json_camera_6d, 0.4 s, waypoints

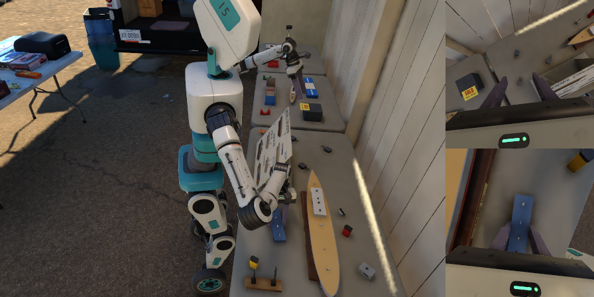R 232 321 1223, 1 91 42, -100 2 -1, 47. L 424 -290 1524, 36 84 40, -47 53 -70, 70. Base. Camera 1016, 0 -79 -61
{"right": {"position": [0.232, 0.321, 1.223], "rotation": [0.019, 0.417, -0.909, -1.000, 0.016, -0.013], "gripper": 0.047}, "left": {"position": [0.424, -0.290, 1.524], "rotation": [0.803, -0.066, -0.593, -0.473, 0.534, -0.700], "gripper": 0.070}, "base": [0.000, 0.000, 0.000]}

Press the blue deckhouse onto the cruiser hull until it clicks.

{"right": {"position": [0.244, 0.249, 1.171], "rotation": [0.419, 0.356, -0.835, -0.902, 0.267, -0.338], "gripper": 0.036}, "left": {"position": [0.424, -0.290, 1.524], "rotation": [0.803, -0.066, -0.593, -0.473, 0.534, -0.700], "gripper": 0.070}, "base": [0.000, 0.000, 0.000]}
